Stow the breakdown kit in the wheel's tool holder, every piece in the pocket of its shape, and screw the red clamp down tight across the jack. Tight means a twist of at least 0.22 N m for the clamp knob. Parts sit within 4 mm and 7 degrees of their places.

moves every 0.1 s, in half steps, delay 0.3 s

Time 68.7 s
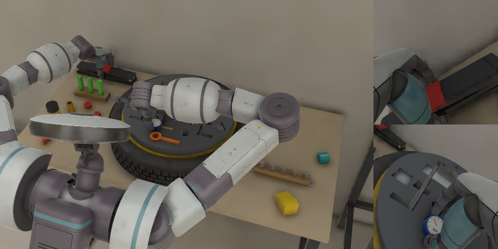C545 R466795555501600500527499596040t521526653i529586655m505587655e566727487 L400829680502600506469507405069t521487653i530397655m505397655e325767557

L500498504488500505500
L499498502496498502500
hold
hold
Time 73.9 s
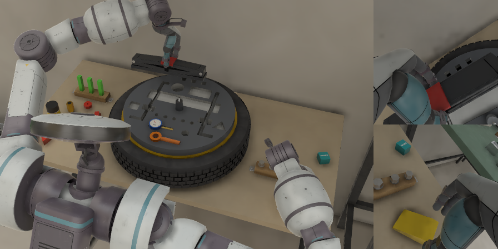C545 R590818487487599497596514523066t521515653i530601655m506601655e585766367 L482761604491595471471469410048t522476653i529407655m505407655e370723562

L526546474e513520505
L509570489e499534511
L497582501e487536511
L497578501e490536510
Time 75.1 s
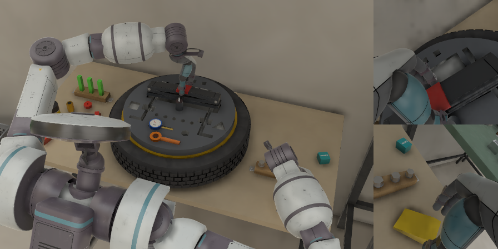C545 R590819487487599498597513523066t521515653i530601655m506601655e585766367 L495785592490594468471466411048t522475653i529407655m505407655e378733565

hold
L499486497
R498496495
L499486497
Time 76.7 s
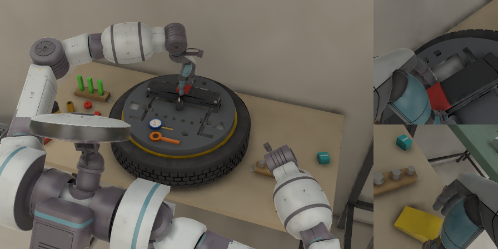C545 R589822487486599497596514523066t521515653i530601655m506601655e585766366 L495785592489594469470467411048t522475653i529407655m505407655e378733565

R499510497 L499498497
R499510497 L498498499
R499508497 L498498499501500498500
R498508499 L500496500504500498500
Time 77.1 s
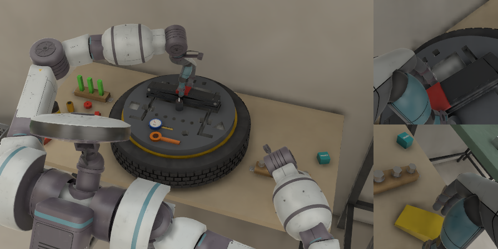C545 R589824487486599497596514523066t521515653i530601655m506601655e585765366 L495787592488595470469468411048t522475653i529407655m505407655e378733565

R499510497 L500496500508500498500e494494499
R499508497 L500494500508500498500
L501490498
hold
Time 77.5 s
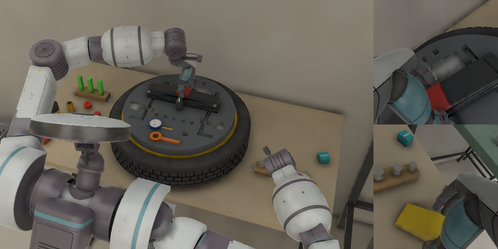C545 R589826487486599497596514523066t521515653i530601655m506601655e585765366 L495789592489595471468470410048t522475653i529407655m505407655e377735565

hold
hold
L500498500t501484497i500511498m500506498
L499498502t500501500i500501500m500501500
L501496503i500499500m500499500
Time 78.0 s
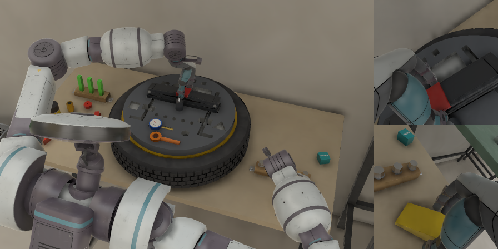C545 R589827487486599497596514523066t521515653i530601655m506601655e585765366 L495789592490596474468472409048t522476653i529407655m505407655e376734565

R500500500 L501496503
L501494503t499500500i500499500m500499500
L499496502
L499494502t500503500i500495500m500495500
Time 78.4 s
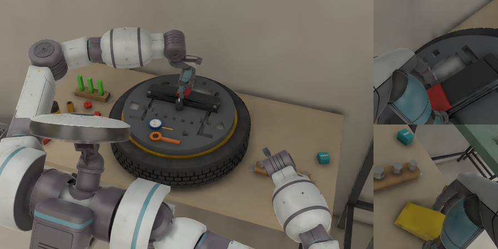C545 R589827486486599497596514523066t521515653i530601655m506601655e585765366 L495789592490596474468472409051t522478653i529406655m505406655e377735565

L500492500500500500500t500504500
L499488497t500504500i500497500
L498486495t499502500e499488497
L498484492e498484496
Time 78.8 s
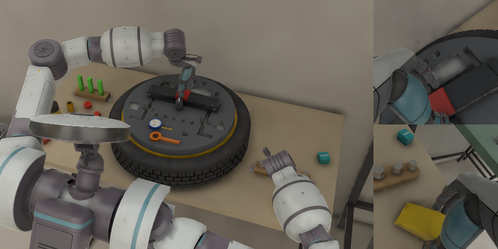C545 R589827486486599497596514523066t521515653i530601655m506601655e585765366 L495788593490596474468473409054t522479653i529404655m505405655e377734565

L498482492
L499474497t500499500m501501500
L497466501
L490460506
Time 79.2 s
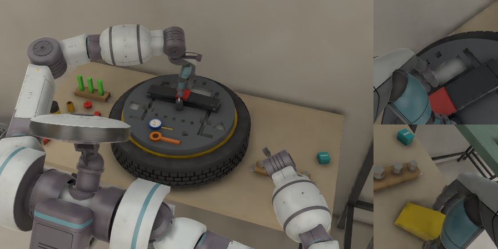C545 R589827486486599497596514523066t521515653i530601655m506601655e585765366 L495785592490596474468473409061t521483653i529401655m505401655e376732565

L475464511
L455486523e464494498
L442506529e452506500
L447516528e452512500
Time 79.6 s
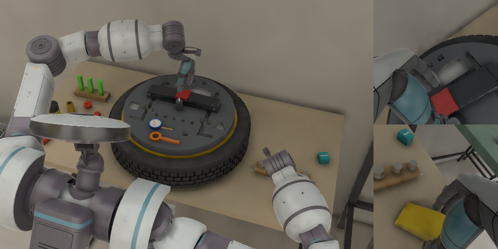C545 R589827486486599497596514523066t521515653i530601655m506601655e585765366 L494778592490596475468473409060t521482653i529401655m506402655e376729564

L461514519e468508500
L481506510
hold
hold
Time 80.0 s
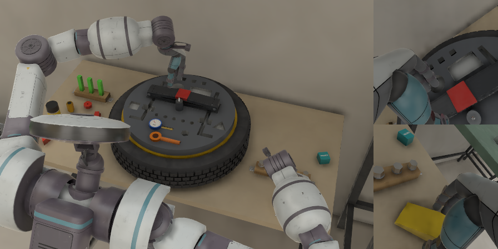C545 R589827486486599497596514523066t521515653i530601655m506601655e585766366 L484778597491596474468473409060t521482653i529401655m506402655e367730564

hold
hold
hold
L500500500
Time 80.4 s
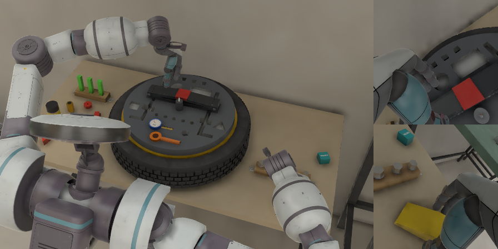C545 R589827486486599497596514523066t521515653i530601655m506601655e585765366 L481779598490596474468473409060t521482653i529401655m506402655e365730564

L501502503
hold
hold
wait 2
Lt500504501i500496501m500505497
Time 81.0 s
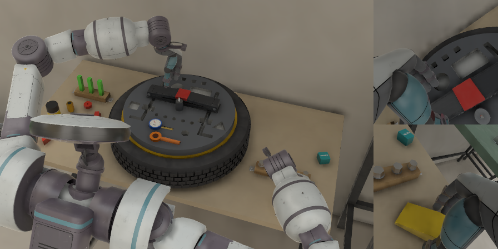C545 R589827486486599497596514523066t521515653i530601655m506601655e585765366 L481779598490596474468473409060t521482653i529401655m506402655e365730564

Lt500513501i497486501m500525485
Lt500522500i494480500m501540461
Lt501522499i493475497m502535450
Lt500520498m502519460
Lm501504477
Li499498499m501501490
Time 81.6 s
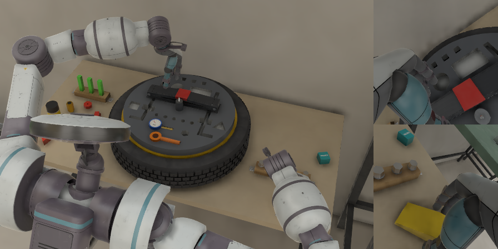C545 R589827486486599497596514523066t521515653i530601655m506601655e585765366 L481779598490596474468473409066t521494654i527388656m506428638e365730564

Lm500500494
hold
Lm500500499
Rt500504500i500498500m500497500 Lt500492502i500509502
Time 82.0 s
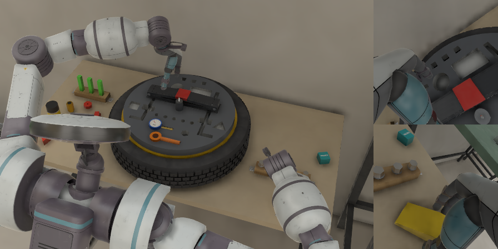C545 R589827486486599497596514523066t521515653i530601655m506601655e585765366 L481779598490596474468473409084t521513652i522371653m508445595e365730564

Rt500506500i500495500m500495500 Lt500489502i500512502
Rm500495500 Lt500486501i500514501
Rt500504500i500495500m500495500 Lt500488500i500512500
Rt500504500i500495500m500494500 Lt500490500i500511500
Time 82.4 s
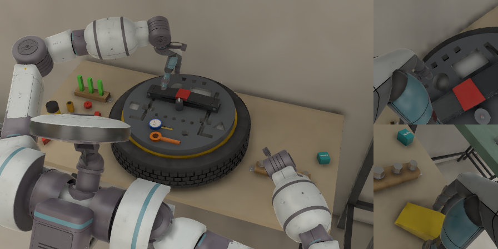C545 R589827486486599497596514523063t521516653i530600655m506600655e585765366 L481779598490596474468473409079t521510653i522376654m509446593e365730564

Ri500495500m500494500 Lt500491500i500506500
Rt500504500i500495500m500494500 Lt500495500i500506500
Rt500502500i500498500m500499500 Lt500496500i500505500
Rt501515497i500492498m500496498 Lt500497500
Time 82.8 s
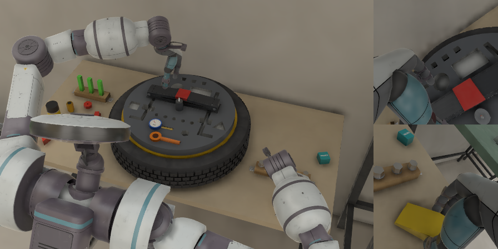C545 R589827486486599497596514523051t521522653i530594655m506593655e585765366 L481779598490596474468473409056t521495653i522392655m509446593e365730564

Rt502527494i500485496m500493497 Lt500496500
Rt502532492i500481496m500490497 Lt500496500
Ri499480496m500489497 Li500505500m500500499
R500492500t503531492i499479495m500487496 L494500503t500501500i500501500m499500500
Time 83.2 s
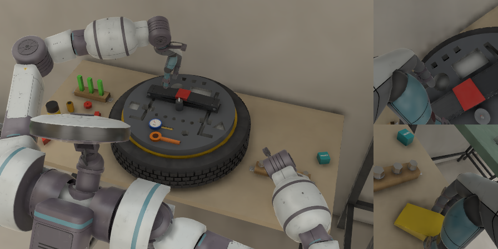C545 R589827486486599497596514523048t522523653i530592654m506592655e585765366 L481779598490596474468473409048t522490653i522397655m509446593e365730564

R499472502 L474502513503500499500t500498500i500503500m500500501
R495448509500498500500m500487497 L449506524505500498500t500495500i500505500m500500501
R481426529500494500500 L425510535506500497500t500491500i500508500e431512493
R468420548501488498500 L411514544507500495500t500489500i501510500e415516488
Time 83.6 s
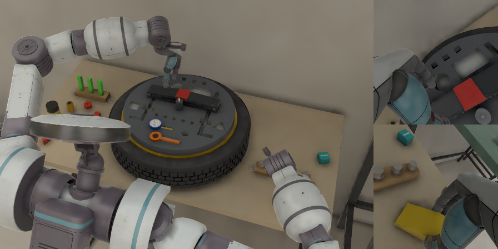C545 R589826486486599497596514523046t521525653i529592654m506592654e585765366 L481779599490596475468473409044t522487653i522400655m508446593e364730564

R456430569501482498500 L404516547507500495500t500489500i501511500e412516485
R450444580500480500500 L404520547506500497500t500490500i500505500e416518482
R448452583498478499500 L405522545508500498500t500492500i500505500e417526480
R448452583501478498500 L408524544509500496500t500497500i500503500e419524477
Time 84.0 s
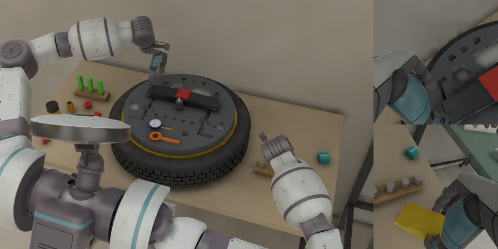C545 R585811493487599497595513528046t522525653i529592654m505591655e587764372 L465781607493598480467479408030t522478653i522409655m508446593e351733563

R445450584501478498500 L407524546509500496500t500499499
R445448584500478500500 L405522545509500496500t501488497i502513497m500500497
R446452582500478500500 L405526545508500498500t500499500i500501500m500500499
R448452583502478501500e503460587 L407524546508500498500t500494499i500506499m500500498e430522469
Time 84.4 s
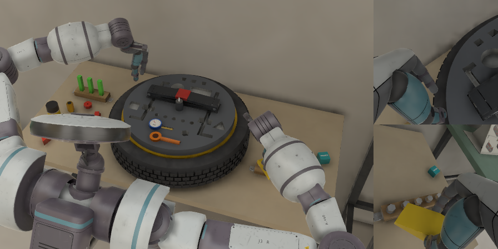C545 R574801511489599495589512543046t522525653i529592654m505591655e593757390 L446786617495599486467485407018t521469654i523415655m508446593e333738558

R448452583502478501500e499456587 L407524546509500496500t499505501i499494501m500500501e434518467
R446450582500478500500t501531492e495458589 L405522545509500496500m500500501e434518462
R445454584501478498500e492460587 L404524544509500496500
R444456586501478498500 L408528544509500496500i500498501m500500501
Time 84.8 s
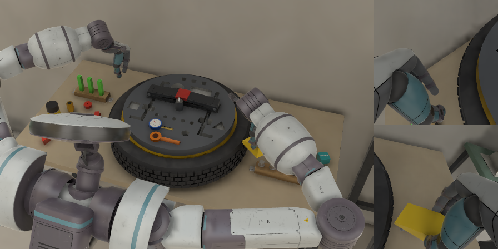C545 R563791528490599493581512557046t522525653i529592654m505591655e595749410 L426791627497600492466491406010t522464652i523421654m508446591e318743552

R447458585500478500500 L418538539508500498500
R446460587502478501500 L436548532505500498500
R446460587502478501500 L464554519
R444462586502478501500e471466583 L487548506503500499500
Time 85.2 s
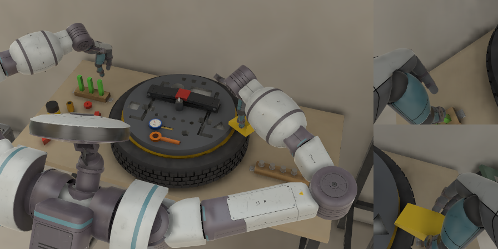C545 R551781546492599491571512569046t521525653i529591654m505591655e593740429 L406796637500600498466498406016t521468653i523416655m509446593e305748545

R443468587502478501500e468466581 L498526499
R443472587502478501500
R442476589500478500500 L500498500
R444478590500478500500
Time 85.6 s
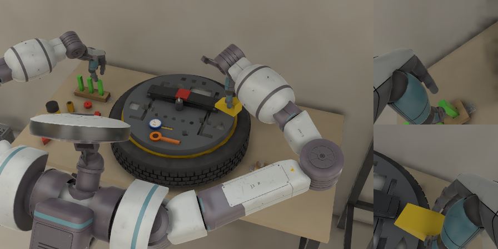C545 R540773564493599490559513580046t521525653i529591654m505591655e588734448 L400807640501600500466501406016t521468653i523416655m509446593e301753542

R443480592502478501500e454482582
R443486592502478501500e453486579 Le501494503
R443500587502478501500e452496576
R450526575502482501500e460512567
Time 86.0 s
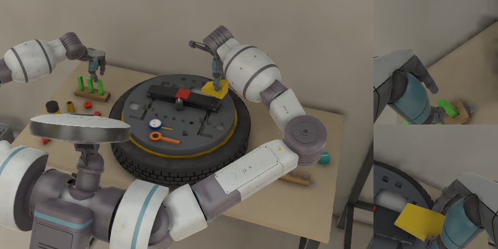C545 R528768583495599487545514588046t521525653i529591654m505591655e580730466 L400807640501600501466501406016t521468653i523416655m509446593e300754542

R470562549502488501500e482530540
R489584524502494501500e499538518
R500578504e507532504
R503556499
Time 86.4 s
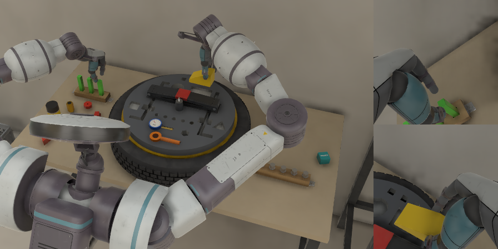C545 R516770600496599486532514594046t521525653i529591654m505591655e570728482 L400807640501600501466501406016t521468653i523416655m509446593e300753542

R501524498
R499508497500500500500
hold
hold
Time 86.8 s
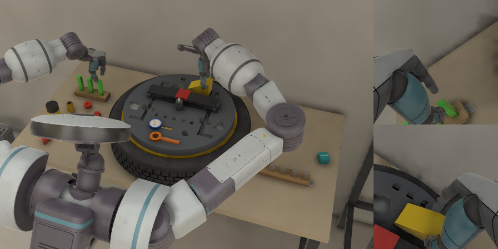C545 R516784602496599487530514594046t521525653i529591654m505591655e570735485 L400807640501600501466501406016t521468653i523416655m509446593e300753542

hold
hold
R502500501
R503500502
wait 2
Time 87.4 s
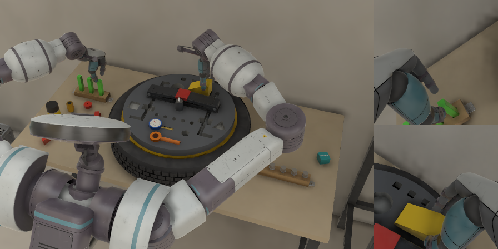C545 R516785601496599487530514594046t521525653i529591654m505591655e570736485 L400807640501600501466501406016t521468653i523416655m509446593e300753542

hold
L500504500
L500508500
L500510500
L500510500
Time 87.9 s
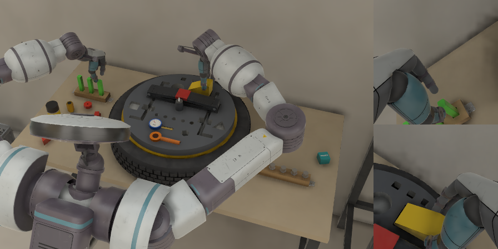C545 R516785602496599487530514594046t521525653i529591654m505591655e570736485 L400807640501600501466501406016t521468653i523416655m509446593e300753542

R499502502502498501500 L498510499
R498504503503496499500 L498510499
R501508503503496499500 L500510500
R499508502 L500512500
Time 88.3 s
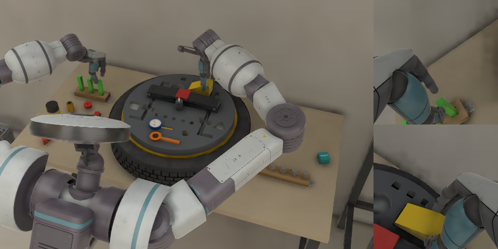C545 R516785602496599487530514594046t521525653i529591654m505591655e570736485 L400809640501600501466501406016t521468653i523416655m509446593e300754542

R500510500 L500512500
R500508500 L500510500
R500510500 L500508500
R500510500 L501510498
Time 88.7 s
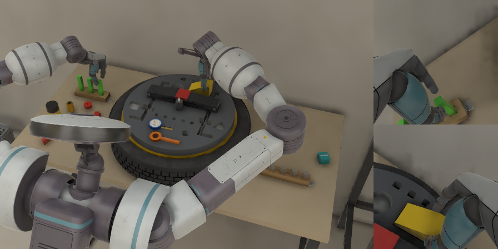C545 R516787602497599488528512595046t521525653i529591654m505591655e571737484 L400811640501600501466501406016t521468653i523416655m509446593e300755542

R500510500 L501510498
R500508500 L500510500
R500506500 L500508500
hold
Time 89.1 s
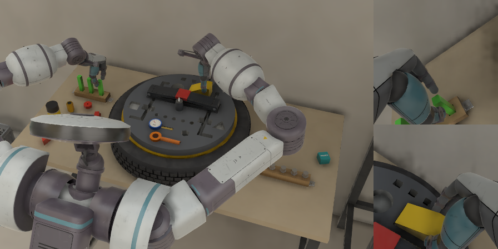C545 R516789602497599488528512595046t521525653i529591654m505591655e571738484 L400813640501600501466501406016t521468653i523416655m509446593e300755542

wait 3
R500502500t501528493i500481496m501489496 Li500502500
Rt500513498i500491499m501495499 Lt500496501i500505500
Rt500499500i500501500m500500501 Li500506500
Rm499500500 Lt500495500i500506500
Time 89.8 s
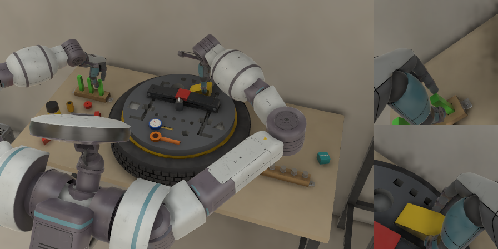C545 R516790602497599488528512595046t521525653i529591654m505591655e571739484 L400815640501600501466501406016t521468653i523416655m509446593e300756542

Ri500501500m499501500 Lt500494500i501507500
Rt500500499 Lt500494500i501506500
Rt500499500i500502500m500502500 Lt500495500i501506500
Rt500496500i500505500m501505500 Lt500498499i500504499
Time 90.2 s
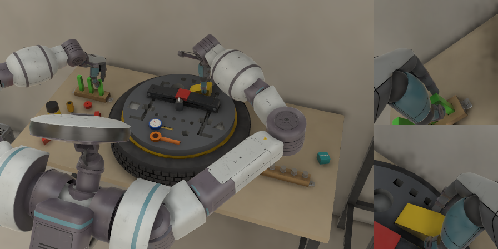C545 R516790602497599488528512595050t521522653i529593655m505593655e571739484 L400815640501600501466501406009t521464654i523422655m509446593e300756542

Ri500505500 Lt501492497i501510497m500500498
Ri500503500m501502499 Lt502486495i503515494m500501496
Rt501499500i500499500 Lt502482494i503516494
R500484500 L500484500t502482495i503516494m500500496
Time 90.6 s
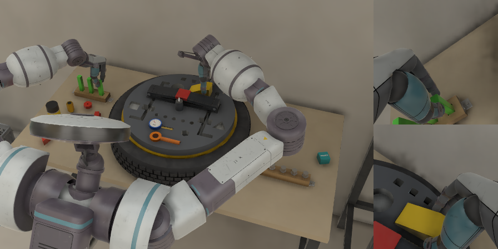C545 R516790602497599488528512595056t521520653i529596655m505596655e571739484 L400814640501600501466501406005t521461654i524426656m509446593e300756542

R500460500e498478499 L500462500m500500496e502482501
R502430497e495468497 L500432500m500500496e499470497
R506410494t500501500e494462494 L503410499m500500496
R532434484502496501500t500502500i500499500e512478475 L525410496
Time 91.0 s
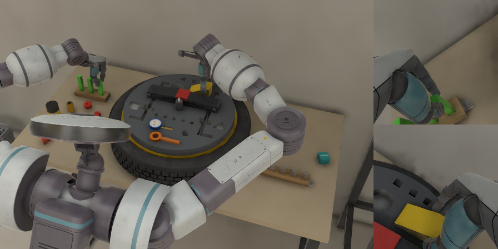C545 R516788603497599488528512595057t521519653i529597655m506597654e571738484 L400813640501600501466501406002t521460653i525427655m509446588e300756542

R566484469502492501500t500500501e536504449 L555424492m500500496
R592524460502492501500t500502500i500499500e552526428 L583444487
R598536457502490501500t500507500i500495500m500498500e552532424 L599454487t503483495m500500497
R595536455503490499500t500501500i500499500m500500501e549532422 L602458487m500499498
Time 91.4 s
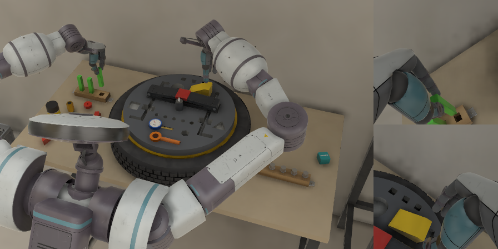C545 R520774600497599489526511596056t522520653i529596655m506597654e571732482 L403796639501600501466501406002t521460653i525427655m509446584e302749542

R593536454503490499500m500499500e544532422 L598460485500498500500
R592536456503490499500e540534426 L599460483m500498498
R594536457503492502500e536532428 L600462486500498500500
R594536457503492502500e531528425 L600460486
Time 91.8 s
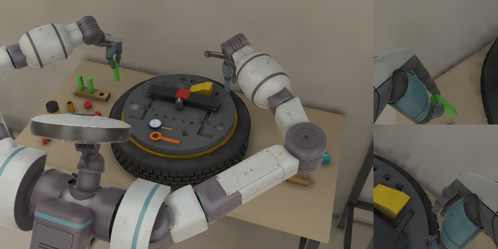C545 R540781591498600491520509598051t522523653i529594655m506596655e581738467 L423786637501600501466501406003t521460653i525427655m509446580e313744550

R595540455502490501500 L599464483
R595534455503490499500 L600462486
R592534456503490499500 L602464487e586476523
R594536457503492499500 L603468485502498501500e589468518
